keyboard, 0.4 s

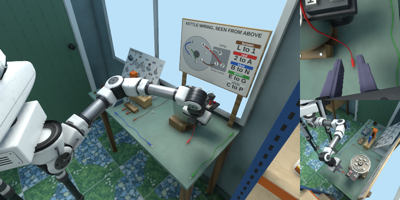R 195 554 553, 21 89 39, 75 11 -65, 22. Base. Camera 726, -3 60 80, 100 5 0

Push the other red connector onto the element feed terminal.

> a1 f72 w14 k8 j10
